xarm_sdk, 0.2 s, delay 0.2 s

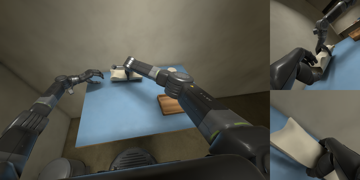R 672 -24 58, 2 0 -100, 100 0 2, 62, tips 17 8 124, 21 86 125, 4 84 125, -12 85 122, -28 86 109. L 607 179 102, 24 -67 -71, -28 65 -71, 31, tips 15 -24 124, 21 -70 125, 4 -70 125, -13 -69 121, -27 -72 109. Base. Head -7 50. Camera 75 -7 614, 62 -8 -78, -12 -99 0
right.set_servo_cartesian([672.2, -23.5, 58.3, 179.0, 0.0, 90.0])
right.set_gripper_position(552)
right.move_thumb(16.8, 7.6, 124.1)
right.move_index(20.9, 85.9, 125.2)
right.move_middle(3.7, 84.0, 125.3)
right.move_ring(-12.5, 85.0, 121.9)
right.move_little(-27.8, 86.2, 109.1)
left.set_servo_cartesian([607.0, 179.5, 102.3, -134.9, -1.5, -158.5])
left.set_gripper_position(272)
left.move_thumb(15.1, -23.9, 124.2)
left.move_index(21.1, -69.5, 125.0)
left.move_middle(3.9, -69.7, 125.3)
left.move_ring(-12.8, -69.4, 121.2)
left.move_little(-27.4, -71.9, 109.2)
base.move(0.0, 0.0, 0.0)
head.move(-6.8, 50.5)

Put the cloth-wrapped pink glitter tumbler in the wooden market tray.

right.set_servo_cartesian([664.4, -23.2, 86.9, 179.2, -0.1, 90.0])
right.set_gripper_position(420)
right.move_thumb(15.9, 28.0, 122.1)
right.move_index(20.8, 74.7, 125.0)
right.move_middle(3.8, 77.9, 124.3)
right.move_ring(-12.4, 82.8, 121.9)
right.move_little(-27.9, 85.2, 109.2)
left.set_servo_cartesian([606.8, 179.2, 102.2, -134.9, -1.5, -158.5])
left.set_gripper_position(270)
left.move_thumb(15.1, -24.0, 124.2)
left.move_index(20.7, -69.9, 124.9)
left.move_ring(-13.0, -69.6, 121.8)
left.move_little(-27.9, -72.2, 108.8)
head.move(-6.9, 50.4)
